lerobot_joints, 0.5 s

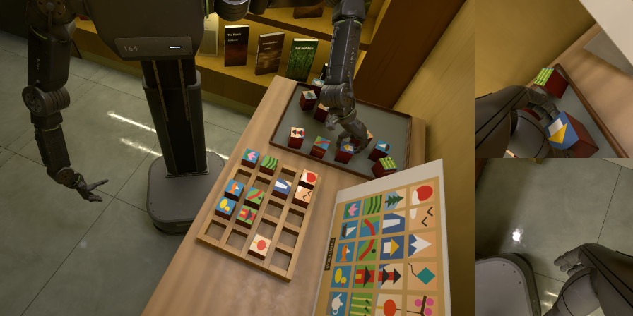R joints 5 32 -57 28 107 -33 11, 179 -331 549, -40 68 -61, 43 -45 -78, 81, tips 13 -10 103, 18 89 104, 3 90 105, -11 90 102, -24 88 86. L joints 57 100 -99 112 31 -53 110, 318 568 917, 0 0 -100, -44 -90 0, 42, tips 13 -11 105, 20 -65 106, 6 -66 106, -8 -34 56, -18 -33 50. Torso joints 815. Base. Camera 818 113 1608, -58 11 -81, 13 99 4
{"right_j1.pos": 5.3, "right_j2.pos": 32.0, "right_j3.pos": -57.4, "right_j4.pos": 28.5, "right_j5.pos": 106.7, "right_j6.pos": -33.2, "right_j7.pos": 11.0, "right_grip.pos": 100, "right_thumb_x.pos": 12.5, "right_thumb_y.pos": -10.4, "right_thumb_z.pos": 103.3, "right_index_x.pos": 17.7, "right_index_y.pos": 89.0, "right_index_z.pos": 104.3, "right_middle_x.pos": 3.3, "right_middle_y.pos": 89.7, "right_middle_z.pos": 105.3, "right_ring_x.pos": -10.5, "right_ring_y.pos": 90.0, "right_ring_z.pos": 102.2, "right_little_x.pos": -23.7, "right_little_y.pos": 87.9, "right_little_z.pos": 85.7, "left_j1.pos": 57.4, "left_j2.pos": 100.4, "left_j3.pos": -99.0, "left_j4.pos": 112.1, "left_j5.pos": 30.5, "left_j6.pos": -53.1, "left_j7.pos": 109.9, "left_grip.pos": 52, "left_thumb_x.pos": 13.0, "left_thumb_y.pos": -11.3, "left_thumb_z.pos": 104.8, "left_index_x.pos": 20.3, "left_index_y.pos": -65.4, "left_index_z.pos": 105.7, "left_middle_x.pos": 5.7, "left_middle_y.pos": -65.6, "left_middle_z.pos": 105.9, "left_ring_x.pos": -8.3, "left_ring_y.pos": -33.7, "left_ring_z.pos": 55.6, "left_little_x.pos": -17.8, "left_little_y.pos": -32.9, "left_little_z.pos": 49.6, "t1.pos": 815.1, "forward.pos": 0.0, "left.pos": 0.0, "turn_left.pos": 0.0}

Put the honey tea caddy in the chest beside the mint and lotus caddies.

{"right_j1.pos": 5.4, "right_j2.pos": 32.0, "right_j3.pos": -57.3, "right_j4.pos": 28.4, "right_j5.pos": 106.7, "right_j6.pos": -33.2, "right_j7.pos": 10.9, "right_grip.pos": 100, "right_thumb_x.pos": 12.5, "right_thumb_y.pos": -10.3, "right_thumb_z.pos": 103.3, "right_index_x.pos": 17.8, "right_index_y.pos": 89.0, "right_index_z.pos": 104.3, "right_middle_x.pos": 3.3, "right_middle_y.pos": 89.6, "right_middle_z.pos": 105.3, "right_ring_x.pos": -10.6, "right_ring_y.pos": 89.9, "right_ring_z.pos": 102.2, "right_little_x.pos": -23.7, "right_little_y.pos": 87.8, "right_little_z.pos": 85.8, "left_j1.pos": 58.7, "left_j2.pos": 107.9, "left_j3.pos": -90.7, "left_j4.pos": 119.4, "left_j5.pos": 38.3, "left_j6.pos": -53.2, "left_j7.pos": 94.5, "left_grip.pos": 30, "left_thumb_x.pos": 13.8, "left_thumb_y.pos": -32.1, "left_thumb_z.pos": 100.6, "left_index_x.pos": 18.9, "left_index_y.pos": -55.1, "left_index_z.pos": 103.4, "left_middle_x.pos": 4.9, "left_middle_y.pos": -54.0, "left_middle_z.pos": 102.3, "left_ring_x.pos": -8.3, "left_ring_y.pos": -33.7, "left_ring_z.pos": 52.5, "left_little_x.pos": -17.0, "left_little_y.pos": -34.0, "left_little_z.pos": 46.1, "t1.pos": 815.2, "forward.pos": 0.0, "left.pos": 0.0, "turn_left.pos": 0.0}
